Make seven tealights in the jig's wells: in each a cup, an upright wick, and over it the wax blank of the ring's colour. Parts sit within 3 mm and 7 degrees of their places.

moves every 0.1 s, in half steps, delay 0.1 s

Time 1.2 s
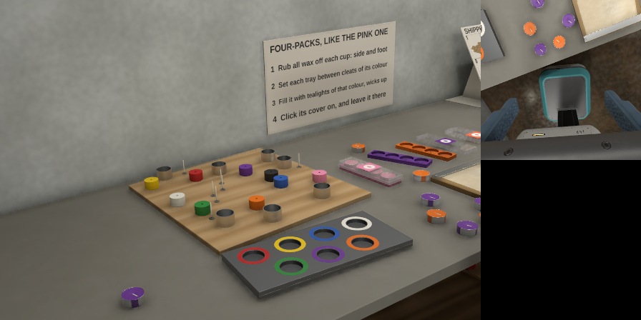C520 R620557479500600500597500526110e645464397

hold
B500500502
B500500506
B500500512
B500500522
B500500531
B500500539
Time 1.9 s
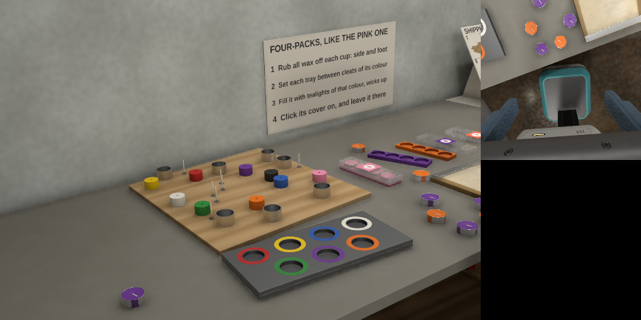C520 R618557479500600500596501528110e645464397

R497500499 B501500547
B501501555
B500501563
B500501569
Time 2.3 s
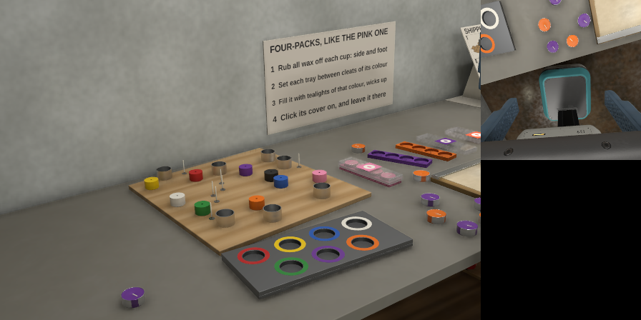C520 R610557476500600500593501536110e643464397

B500501577
R498500501 B500502584
B500502591
B501502597
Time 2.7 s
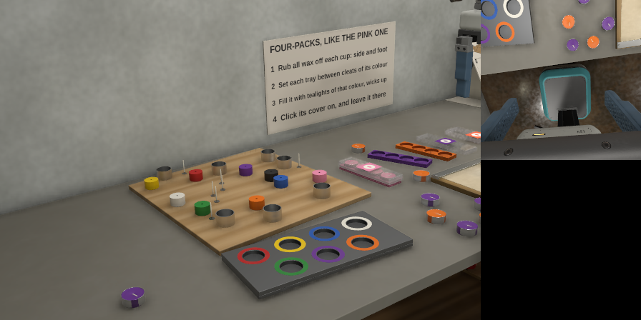C520 R596557469500600499587501549110e641464396

B501503603
R497500499 B501503609
R499500498500498500500 B501503612
B501505616
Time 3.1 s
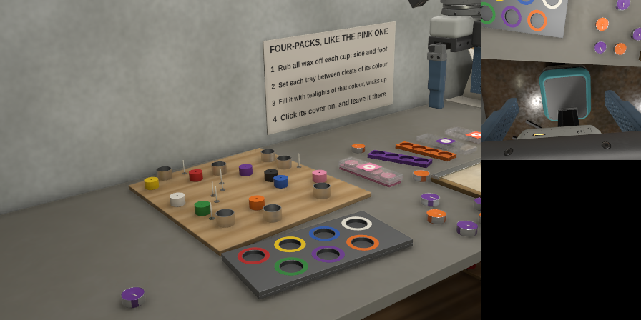C520 R579557456500600499576500565110e638464394

B500505617
B499505621
B501508621
B502509619
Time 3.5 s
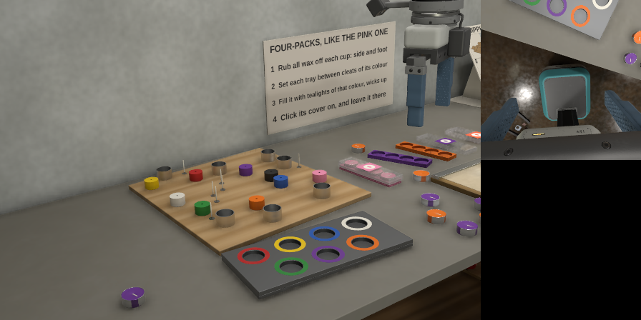C520 R561556434500600499553501585110e633464389

B499506618
B500508620
B503513612
B500507605
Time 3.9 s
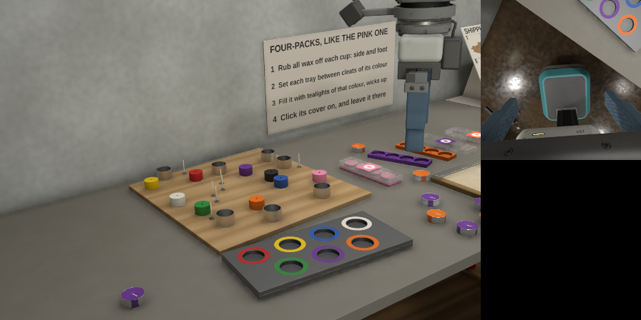C520 R551556411499600499531501595110e631464386

B501507609
B505513602
B502509593
B500505593
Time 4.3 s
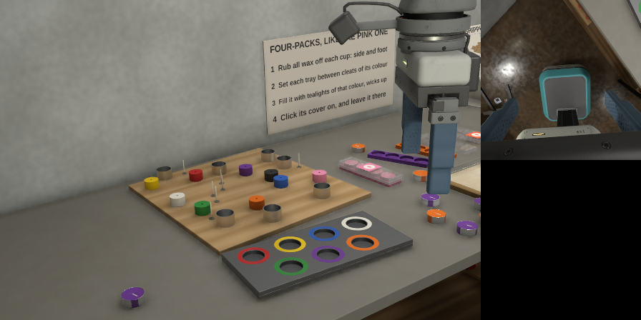C520 R543557381500600500505500600110e630464380

B503511591
B501510584
B498506581
B500509581
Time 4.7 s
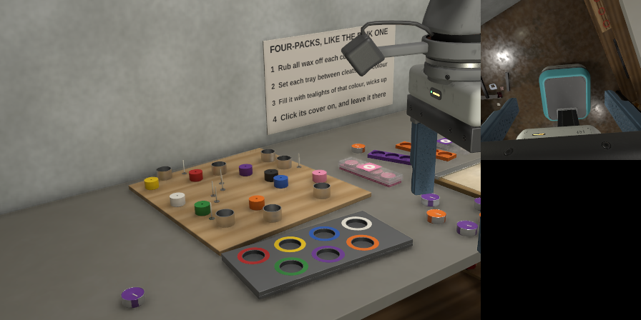C520 R544558356501600500482500598110e629464376

B500511575
B496508570
B497509569
B498512563
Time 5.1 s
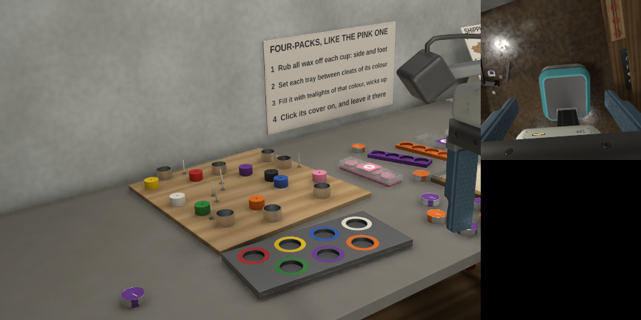C520 R550557340501600500464500593110e629464373

R496504489 B497511559
B496511554
B498513547
R497504493500502500500 B498512540
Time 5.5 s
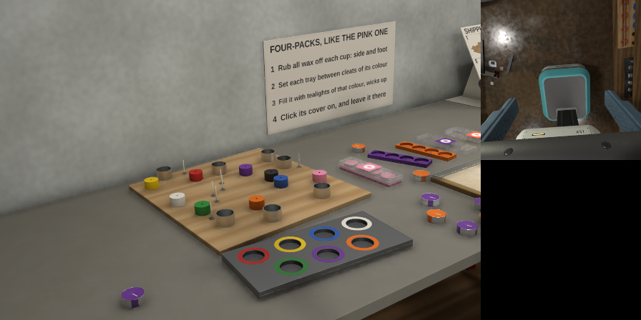C520 R556556328500600499453501588110e630464370

B498512535
R500498506 B498513527
B498513520
B499513512
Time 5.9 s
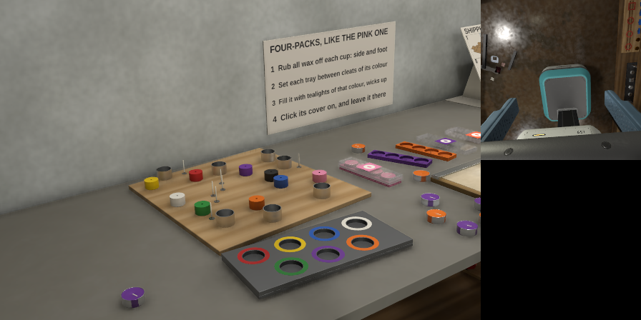C520 R559557321500600499447501585110e631464369

R500500504 B501513504
R498500501 B504513494
B506513483
B508513470
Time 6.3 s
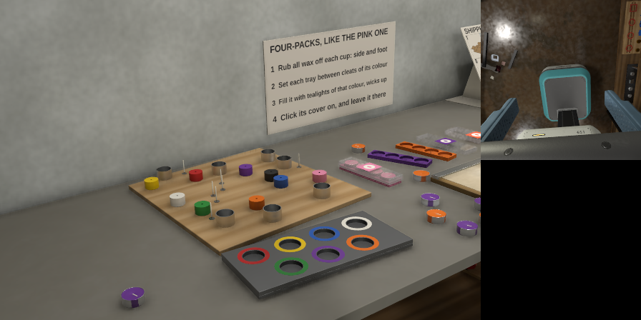C520 R560557320500600499446501584110e630464368

B511512455
B514512441
R498502501 B516511427
R499500503 B518511414
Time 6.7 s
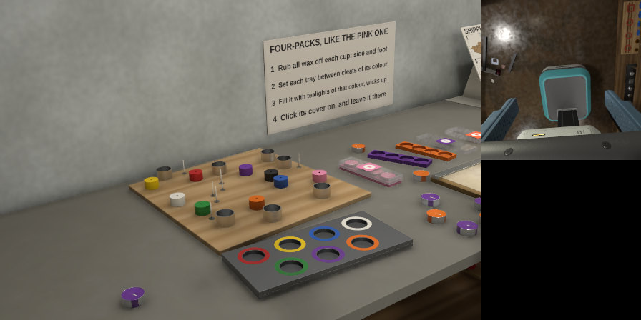C520 R554557321500600499449501586110e626464367

B520510404
R498500501 B522508395
B523508384
R499500503500502500500 B525506376
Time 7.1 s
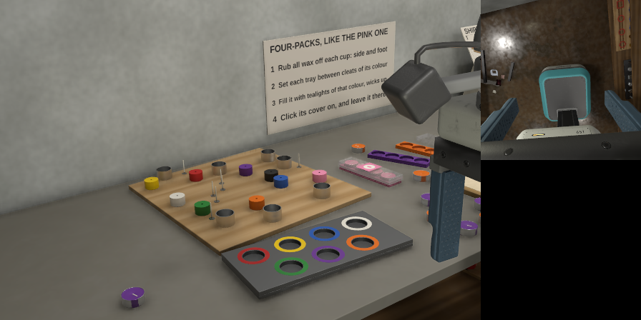C520 R540557330500600499461501592110e618464366

R499500503 B527504369
B528503363
B527502358
B529499357
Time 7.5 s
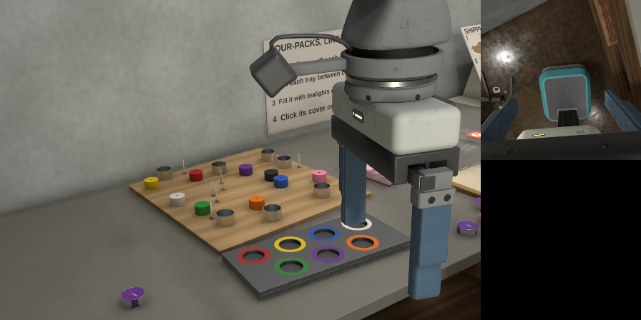C520 R523557347500600499481501598110e607464366

B531496358
B530497358
R505498496 B531494358
B535489370
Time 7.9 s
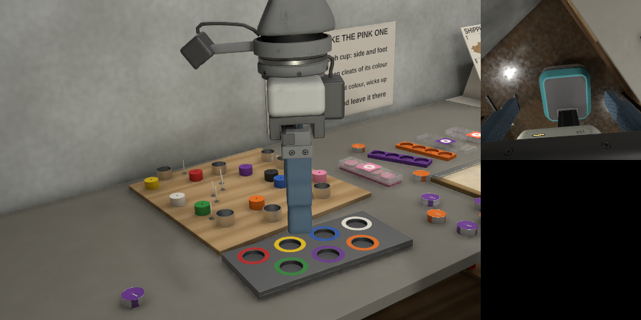C520 R509557375500600499509501600110e595464370

B531493380
B528494383
B532486402
R495506519 B531486415
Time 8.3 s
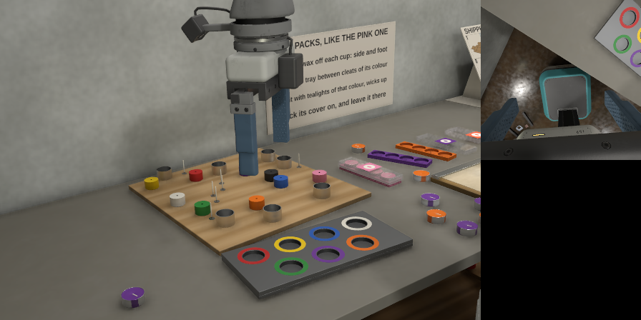C520 R504556409500600500540500591110e583464379

B527492422
B529486432
B527484436
B522488435
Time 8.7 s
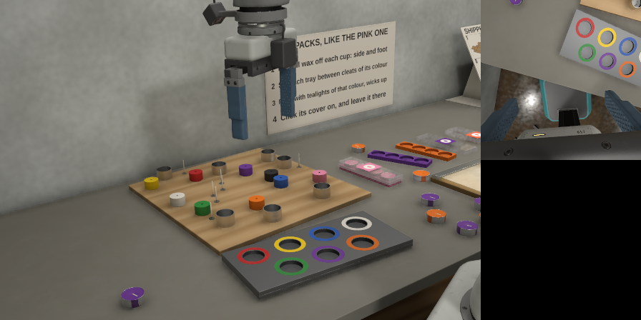C520 R504556440500600500562500579110e574464390

R499492481502498499500 B521484438
B520481446
B515483447
B512482452
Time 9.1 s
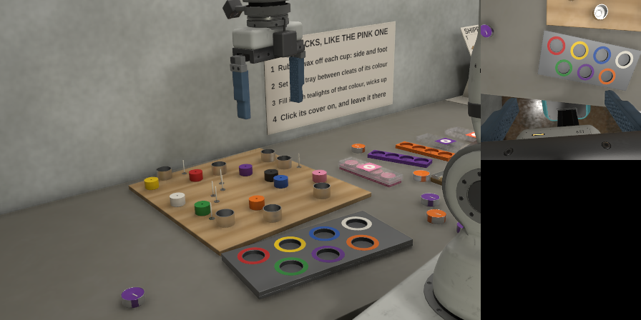C520 R508557463500600499575501567110e567464400

B512478464
B509479468
R499500496 B507479473
B505477482
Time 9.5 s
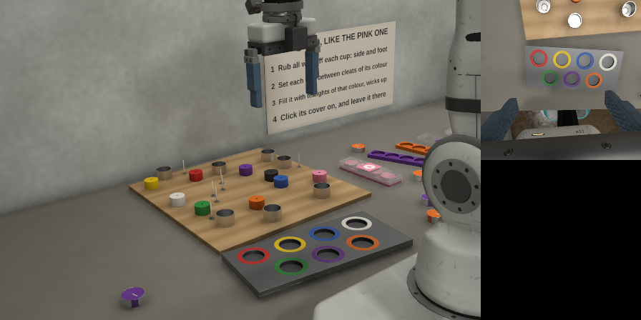C520 R514557476500600499583501556110e564464406

B503477486
B501477490
hold
hold
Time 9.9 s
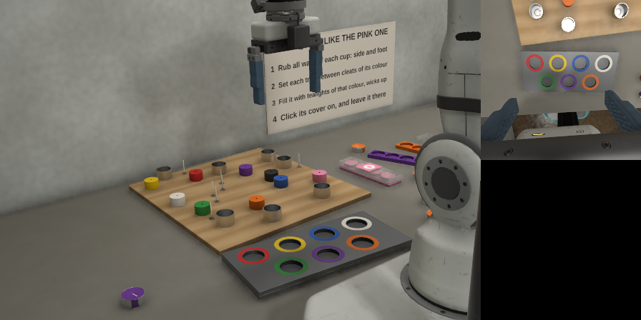C520 R515557479500600499585500553110e563464408

R500500500
hold
hold
hold
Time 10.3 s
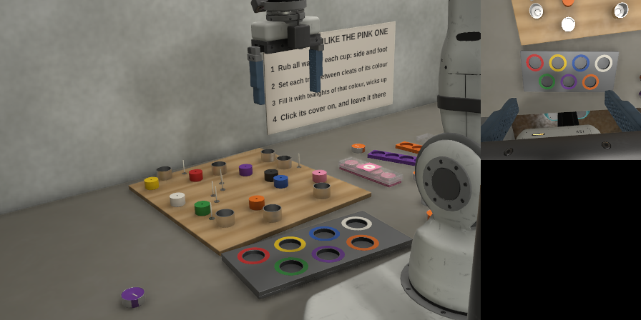C520 R516557479500600499585500553110e563464408

hold
B500500500
R500506500e500506500
R500518500e500518500
R500532500e500534500
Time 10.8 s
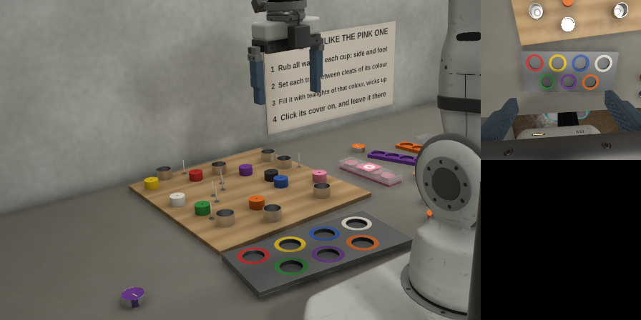C520 R516557479500600499585500553110e563464408

R500544500e500542500
R500554500e497544503
R500550500e499542503
R500544500e500542500
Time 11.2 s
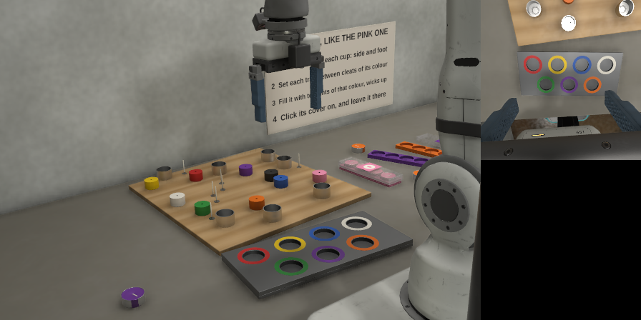C520 R516566479500600499585500553110e563472408

R500540500e500542500
R500542500e500542500
R500542500e500542500
R500542500e500542500
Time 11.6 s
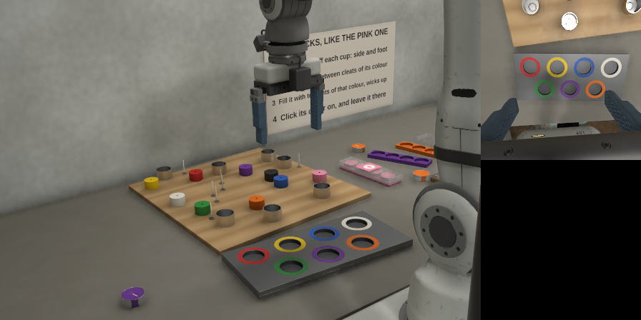C520 R516575479500600499585500553110e563481408

R500542500e500542500
R500540500e500542500
R500540500e500542500
R500538500e502542499
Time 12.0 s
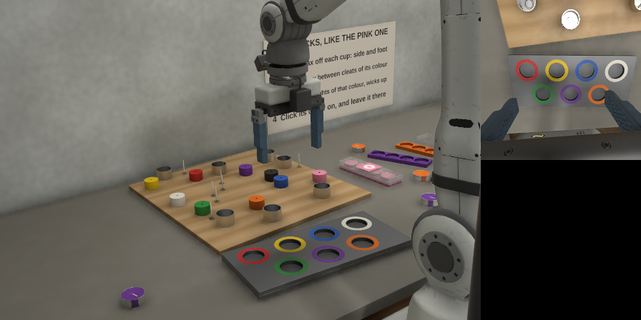C520 R516584479500600499585500553110e563490409

R500542500e500542500
R500538500e501542497
R500528500e502542495
R500514500e503526497
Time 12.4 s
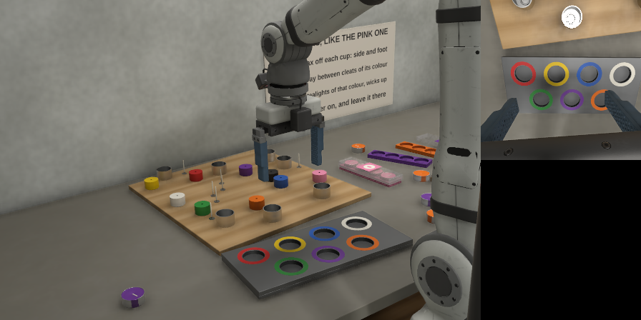C520 R516593479500600499585500553110e563498408

hold
hold
hold
hold
